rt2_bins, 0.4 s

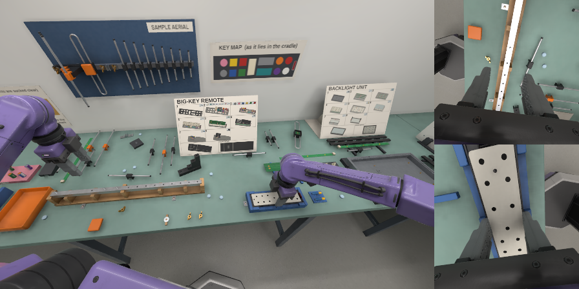R 488 -143 893, 0 0 -100, -94 -34 0, 49. L 329 540 1092, 0 0 -100, 94 33 0, 50. Base. Head 14 46. Camera 128 20 1521, 68 17 -72, 25 -97 0

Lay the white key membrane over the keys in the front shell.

0 128 128 128 128 128 128 82 128 128 128 128 128 128 120 128 128 128 128 128
